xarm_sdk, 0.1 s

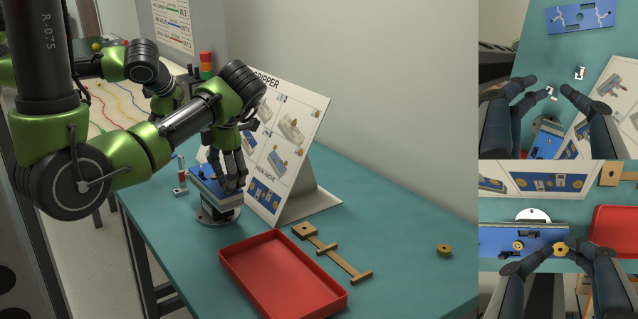R 322 -22 116, 0 0 -100, 26 -97 0, 14, tips 0 -15 144, 12 16 146, -12 16 147. L 253 229 123, -12 10 -99, 90 44 -6, 25, tips 0 11 146, 12 -40 147, -12 -23 147. Base. Camera 88 -821 584, 28 85 -45, 93 -35 -7
right.set_servo_cartesian([321.8, -22.0, 115.8, -180.0, 0.3, 15.0])
right.set_gripper_position(91)
right.move_thumb(0.0, -14.8, 144.4)
right.move_index(11.5, 15.7, 146.1)
right.move_middle(-11.5, 15.9, 146.9)
left.set_servo_cartesian([252.9, 228.9, 122.6, -176.4, -8.2, 115.5])
left.set_gripper_position(172)
left.move_thumb(0.0, 11.0, 145.7)
left.move_index(11.5, -40.5, 146.9)
left.move_middle(-11.5, -22.7, 146.8)
base.move(0.0, 0.0, 0.0)

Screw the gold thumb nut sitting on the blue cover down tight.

right.set_servo_cartesian([321.6, -21.8, 116.4, -180.0, 0.3, 2.4])
right.set_gripper_position(0)
right.move_thumb(0.0, 10.8, 130.3)
right.move_index(11.5, -6.3, 136.8)
right.move_middle(-11.5, -8.7, 135.9)
left.set_servo_cartesian([252.7, 229.0, 122.6, -176.5, -8.2, 115.5])
left.set_gripper_position(171)
left.move_thumb(0.0, 11.5, 146.1)
left.move_index(11.5, -40.6, 146.9)
left.move_middle(-11.5, -22.1, 147.4)
